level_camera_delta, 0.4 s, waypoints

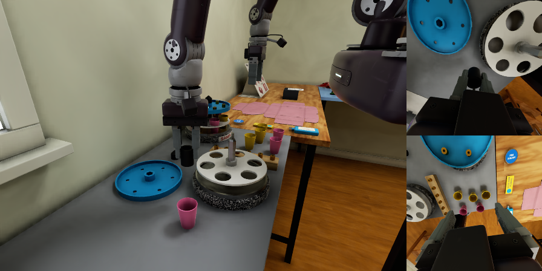R 204 110 849, 0 100 0, 42 0 91, 94. L -39 223 444, -1 100 0, 100 1 -3, 30. Base. Camera 370, 0 38 93, 100 1 0

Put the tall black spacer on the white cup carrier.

R500500500500500500500 L550430530500481498470 B501500500
